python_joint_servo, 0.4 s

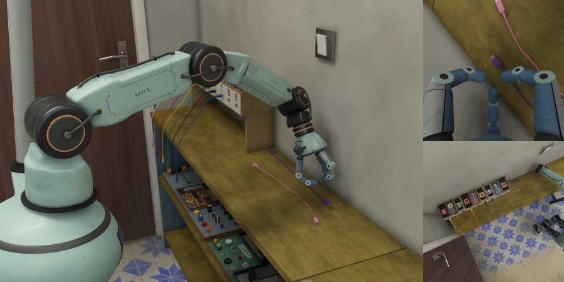R joints -8 65 51 -37 60 -69, 669 -28 815, 10 -49 -87, -9 86 -50, 27, tips 0 -22 133, 18 11 133, -19 11 133. Torso joints 277. Base. Camera -122 -1028 1460, 38 85 -37, 90 -42 -5
arm.servo_j([-0.139, 1.136, 0.898, -0.640, 1.039, -1.197])
arm.gripper.move(0.027)
arm.move_thumb(0.000, -0.022, 0.133)
arm.move_index(0.018, 0.011, 0.133)
arm.move_middle(-0.019, 0.011, 0.133)
torso.move(0.277)
base.move(0.000, 0.000, 0.000)

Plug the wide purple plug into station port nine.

arm.servo_j([-0.146, 1.160, 0.875, -0.679, 1.063, -1.220])
arm.move_thumb(0.000, -0.021, 0.133)
arm.move_index(0.019, 0.010, 0.133)
arm.move_middle(-0.018, 0.010, 0.133)
